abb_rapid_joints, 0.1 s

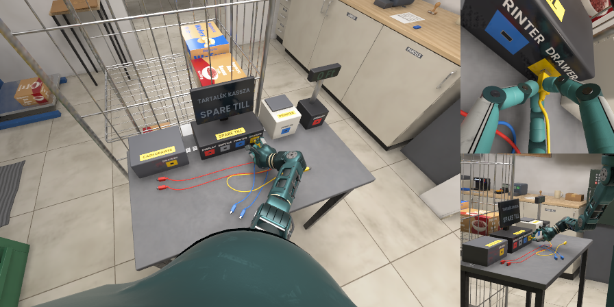R joints 17 30 55 56 -84 3, 669 2 47, 81 34 -47, 52 -80 32, 7, tips 0 -7 152, 14 8 152, -11 6 153. Torso joints 680. Base. Head 11 54. Camera 100 13 765, 57 11 -81, 19 -98 0
MoveAbsJ [16.8,30.0,55.1,55.7,-84.1,2.6], vmax, fine, tool0;
g_MoveTo 7.2;
Set_thumb [0.0,-7.0,151.7];
Set_index [14.3,8.3,151.9];
Set_middle [-10.5,6.1,152.7];
Set_torso [679.8];
Set_base [0.0,0.0,0.0];
Set_head [11.1,54.4];

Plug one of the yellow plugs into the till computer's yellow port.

MoveAbsJ [16.1,30.0,54.6,56.3,-82.6,2.2], vmax, fine, tool0;
g_MoveTo 0.0;
Set_thumb [0.0,3.5,146.0];
Set_index [1.0,0.7,144.9];
Set_middle [6.0,-3.7,142.9];
Set_base [-0.1,0.0,0.0];
Set_head [11.0,54.4];
